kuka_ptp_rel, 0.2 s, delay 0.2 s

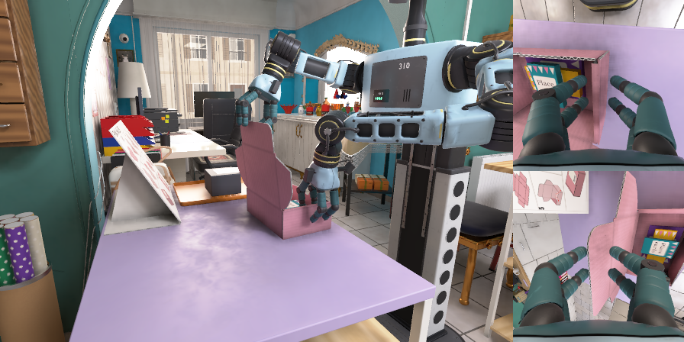R joints 106 20 -101 87 80 -75 -111, 590 -43 1068, 46 0 -89, -89 0 -46, 29, tips 19 -23 131, 19 23 131, -19 23 131, -19 -22 131. L joints 59 38 -74 95 74 -77 -38, 479 103 858, 0 -24 -97, 0 97 -24, 31, tips 19 23 131, 19 -23 131, -19 -23 132, -19 23 131. Torso joints 721. Base. Camera 908 674 1130, -41 -88 -23, -90 43 -1

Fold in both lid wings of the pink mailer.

R: GRIP(23.8)
R: SET_thumb({thumb_x 0.0, thumb_y 3.1, thumb_z 0.0})
R: SET_index({index_x 0.0, index_y -3.8, index_z -0.1})
R: SET_middle({middle_x 0.0, middle_y -3.6, middle_z 0.1})
R: SET_ring({ring_x 0.0, ring_y 3.3, ring_z -0.1})
L: PTP_REL {A1 -0.01, A2 -0.06, A3 -0.02, A4 -0.08, A5 -0.03, A6 0.03, A7 -0.01}
L: GRIP(24.8)
L: SET_thumb({thumb_x 0.0, thumb_y -4.2, thumb_z 0.1})
L: SET_index({index_x 0.0, index_y 3.6, index_z 0.1})
L: SET_middle({middle_x 0.0, middle_y 5.5, middle_z -1.1})
L: SET_ring({ring_x 0.0, ring_y -4.4, ring_z -0.1})
